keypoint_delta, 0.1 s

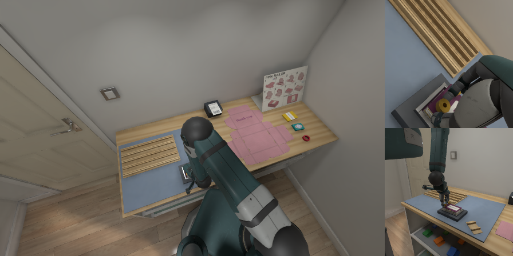R -26 950 266, -3 100 -1, -54 -1 84, 11, tips 16 30 124, 15 67 125, 6 45 63. Base. Head 26 57. Camera 1023, 0 84 54, 100 0 0

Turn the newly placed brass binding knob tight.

R479503473544493565534493542t500499500i500499500m500499504 B500500500 E499500
